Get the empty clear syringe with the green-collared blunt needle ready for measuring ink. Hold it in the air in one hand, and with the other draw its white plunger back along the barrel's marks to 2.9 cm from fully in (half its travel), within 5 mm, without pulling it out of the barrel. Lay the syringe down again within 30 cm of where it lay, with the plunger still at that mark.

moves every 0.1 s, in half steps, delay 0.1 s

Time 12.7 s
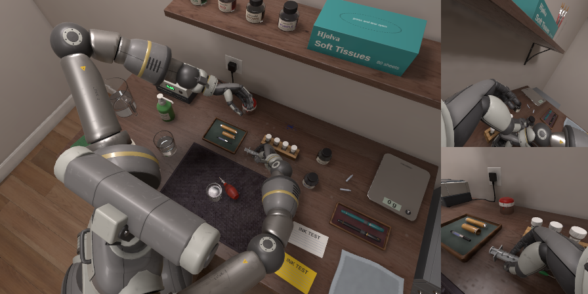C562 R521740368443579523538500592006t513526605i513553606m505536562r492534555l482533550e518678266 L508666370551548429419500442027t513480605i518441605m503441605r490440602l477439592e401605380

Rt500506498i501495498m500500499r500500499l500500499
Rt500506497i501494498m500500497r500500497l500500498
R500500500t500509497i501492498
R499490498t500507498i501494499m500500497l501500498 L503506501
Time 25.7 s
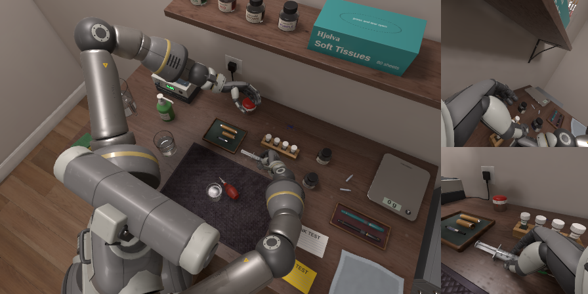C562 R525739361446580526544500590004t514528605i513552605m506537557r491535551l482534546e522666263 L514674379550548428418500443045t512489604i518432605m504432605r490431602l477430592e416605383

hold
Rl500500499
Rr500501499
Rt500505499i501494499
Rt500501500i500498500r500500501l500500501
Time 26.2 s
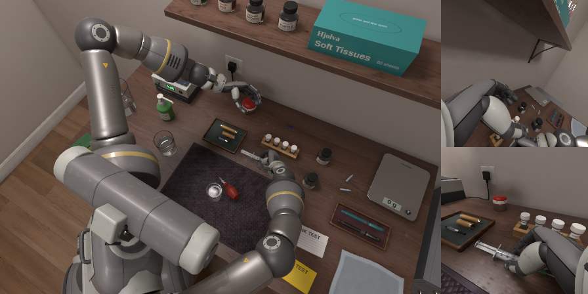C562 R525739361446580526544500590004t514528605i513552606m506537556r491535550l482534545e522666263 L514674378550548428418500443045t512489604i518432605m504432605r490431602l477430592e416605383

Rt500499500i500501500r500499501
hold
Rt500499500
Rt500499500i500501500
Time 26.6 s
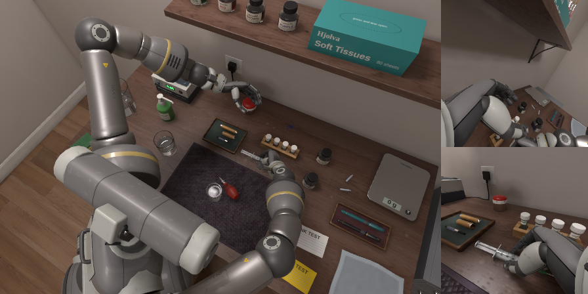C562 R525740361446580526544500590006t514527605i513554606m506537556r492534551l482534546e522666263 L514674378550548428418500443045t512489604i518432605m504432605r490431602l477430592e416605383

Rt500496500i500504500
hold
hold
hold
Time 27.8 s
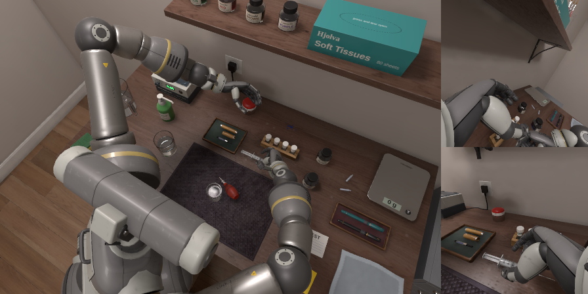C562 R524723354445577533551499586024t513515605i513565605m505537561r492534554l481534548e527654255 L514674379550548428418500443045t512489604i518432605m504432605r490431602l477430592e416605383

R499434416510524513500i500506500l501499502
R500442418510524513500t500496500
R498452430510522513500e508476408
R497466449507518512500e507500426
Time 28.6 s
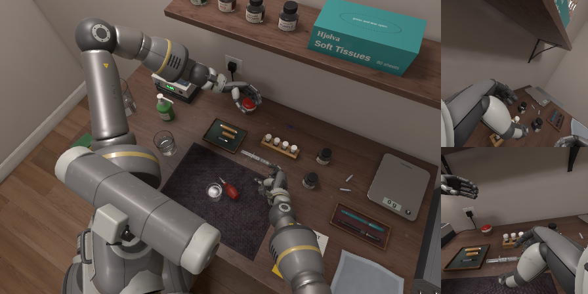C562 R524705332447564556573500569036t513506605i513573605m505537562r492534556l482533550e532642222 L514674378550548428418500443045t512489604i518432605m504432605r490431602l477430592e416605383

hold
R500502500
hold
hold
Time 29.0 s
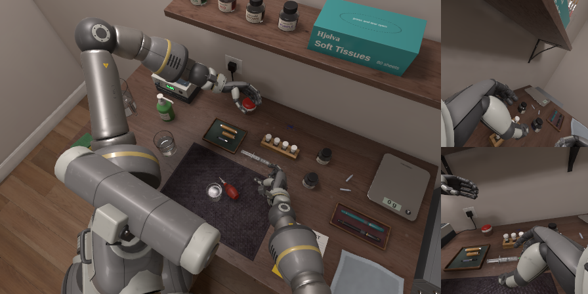C562 R524705332447564556573500569036t513506605i513573605m505537562r492534556l482533550e532641222 L514674378550548428418500443045t512489604i518432605m504432605r490431602l477430592e416605383

hold
hold
hold
hold
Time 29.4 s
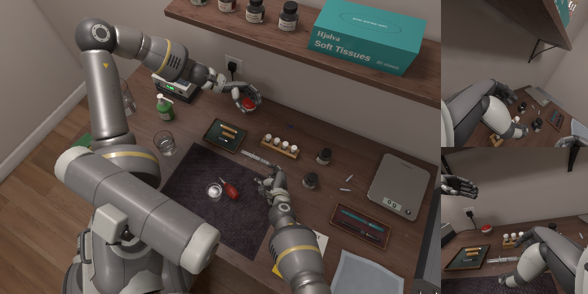C562 R524705332447564556573500569036t513506605i513573605m505537562r492534556l482533550e532642222 L514674378550548428418500443045t512489604i518432605m504432605r490431602l477430592e416605383

hold
hold
hold
hold
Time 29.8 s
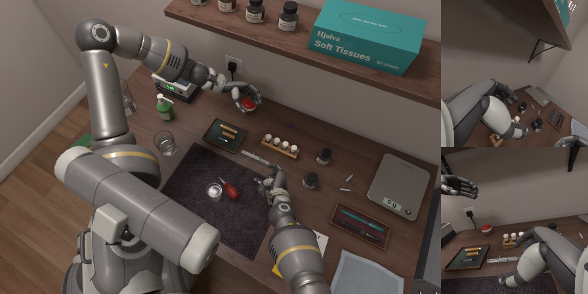C562 R524705332447564556573500569036t513506605i513573605m505537562r492534556l482533550e532642222 L514674378550548428418500443045t512489604i518432605m504432605r490431602l477430592e416605383

done
